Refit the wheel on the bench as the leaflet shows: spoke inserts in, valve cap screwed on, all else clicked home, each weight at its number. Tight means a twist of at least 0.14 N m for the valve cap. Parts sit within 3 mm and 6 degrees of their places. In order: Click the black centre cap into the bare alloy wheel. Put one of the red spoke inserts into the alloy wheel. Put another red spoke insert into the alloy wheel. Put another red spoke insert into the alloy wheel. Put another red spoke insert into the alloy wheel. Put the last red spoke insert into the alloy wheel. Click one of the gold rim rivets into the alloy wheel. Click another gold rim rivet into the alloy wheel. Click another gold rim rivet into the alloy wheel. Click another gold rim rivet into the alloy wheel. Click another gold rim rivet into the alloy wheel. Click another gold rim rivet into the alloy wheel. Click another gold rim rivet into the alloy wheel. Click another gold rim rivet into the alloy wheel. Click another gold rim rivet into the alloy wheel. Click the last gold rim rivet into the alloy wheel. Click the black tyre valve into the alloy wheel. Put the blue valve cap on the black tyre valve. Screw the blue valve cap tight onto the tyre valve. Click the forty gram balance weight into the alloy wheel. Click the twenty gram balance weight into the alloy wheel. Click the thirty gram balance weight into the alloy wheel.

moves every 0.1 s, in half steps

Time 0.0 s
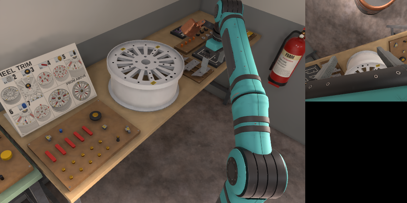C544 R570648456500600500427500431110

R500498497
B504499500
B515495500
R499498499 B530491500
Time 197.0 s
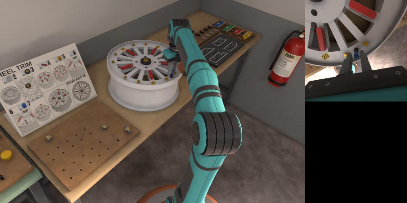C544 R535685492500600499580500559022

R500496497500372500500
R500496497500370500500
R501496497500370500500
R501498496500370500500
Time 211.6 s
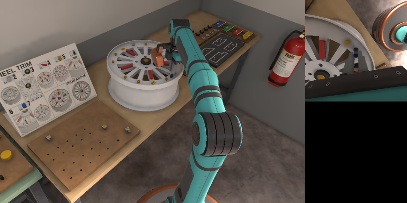C544 R535685492500600500539500408011

R499514497
R499520497
R499526497
hold
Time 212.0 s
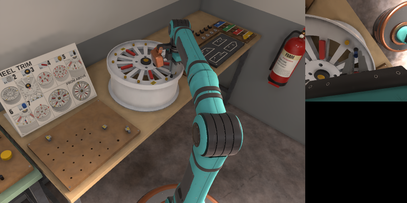C544 R535686492500600501539501408012

R501526498
hold
hold
hold
R501522498500540500500
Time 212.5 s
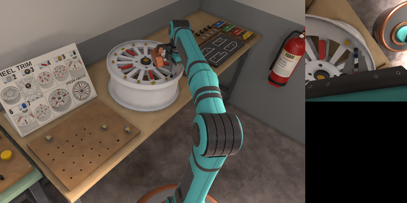C544 R535686492500600501538501407011

R501522498499580502500
R501522498499610502500
R500522498498616502500
R500522498498616500500
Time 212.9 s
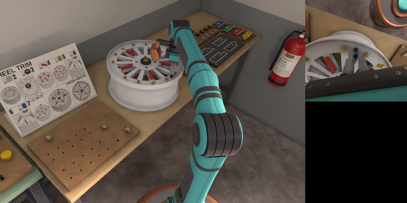C544 R535686492500600501474501403011

R502522498498616500500
R501522497500618500500
R501522497500618500500
R500522497500618500500
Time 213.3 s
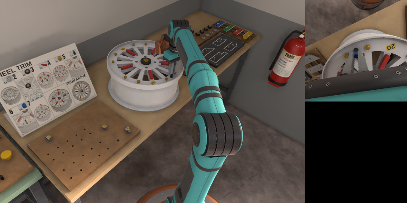C544 R535686492500600501417501445011

R500522497499616502500
R500520496499616502500
R501520496497616501500
R501520496498618500500
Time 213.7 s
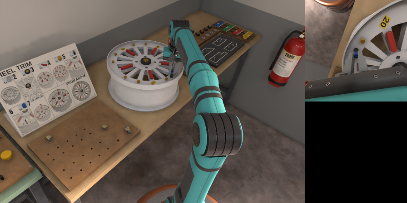C544 R535686492500600501401500514011

R500520496498618500500
R499520496500618500500
R498520496498616501500
R501520497498616501500
